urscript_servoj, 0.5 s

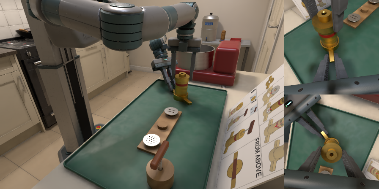R joints 79 32 -83 101 -99 93 167, 603 -137 915, 0 0 -100, 99 -15 0, 65. L joints 57 26 -85 114 -146 57 39, 565 -83 826, 40 -56 -73, -81 -58 0, 18. Torso joints 715. Base. Camera 599 -867 1210, -22 86 -47, 97 22 -4
servoj([1.3846, 0.5579, -1.4467, 1.7655, -1.7226, 1.6205, 2.9129]) # right
rq_move(125) # right
servoj([0.9998, 0.4488, -1.4852, 1.9925, -2.5565, 0.9954, 0.6822]) # left
rq_move(220) # left
set_torso([0.715])
set_base([0.000, 0.000, 0.0000])

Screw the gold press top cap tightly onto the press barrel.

servoj([1.4111, 0.5587, -1.4858, 1.7612, -1.7020, 1.5942, 2.0848]) # right
rq_move(103) # right
servoj([0.9981, 0.4478, -1.4841, 1.9929, -2.5608, 1.0007, 0.6874]) # left
rq_move(255) # left
